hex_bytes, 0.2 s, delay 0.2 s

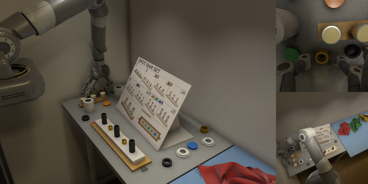R -232 637 1304, -3 100 6, -89 0 -46, 30, tips 0 -28 175, 30 107 171, 0 25 177, -30 106 170. Camera 664, -1 45 90, 100 2 0

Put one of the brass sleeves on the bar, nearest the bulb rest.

80480D6618057FE83AE7080080080080080D8018008008008007E1807
